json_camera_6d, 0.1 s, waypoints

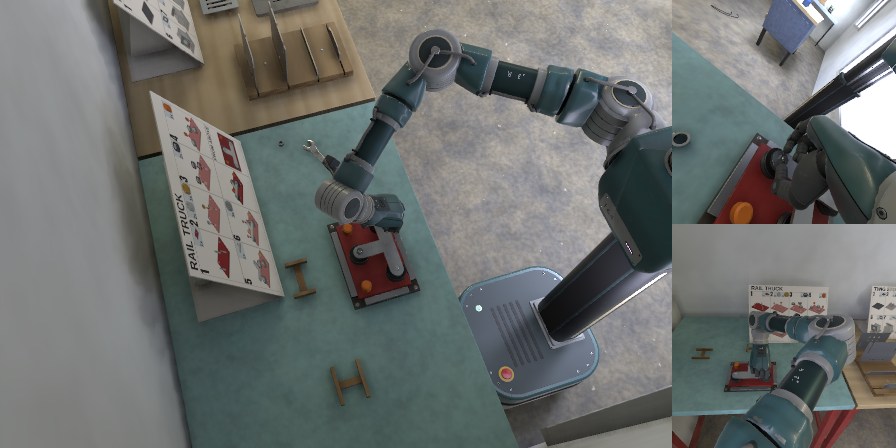R 99 -4 1317, 0 43 90, 94 -30 14, 8, tips 17 30 107, 18 63 108, 6 43 74, -10 40 66, -22 39 60. Base. Camera 1245, 0 -42 -91
{"arm": {"position": [0.099, -0.004, 1.317], "rotation": [-0.331, -0.853, 0.403, 0.943, -0.299, 0.144], "gripper": 0.008, "thumb": [0.017, 0.030, 0.107], "index": [0.018, 0.063, 0.108], "middle": [0.006, 0.043, 0.074], "ring": [-0.010, 0.040, 0.066], "little": [-0.022, 0.039, 0.060]}, "base": [0.000, 0.000, 0.000]}

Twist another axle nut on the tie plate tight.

{"arm": {"position": [0.098, -0.006, 1.318], "rotation": [-0.637, -0.702, 0.318, 0.771, -0.576, 0.272], "gripper": 0.008, "thumb": [0.018, 0.030, 0.106], "index": [0.018, 0.063, 0.108], "middle": [0.006, 0.044, 0.073], "ring": [-0.010, 0.041, 0.065], "little": [-0.021, 0.039, 0.060]}, "base": [0.000, -0.001, -0.001]}
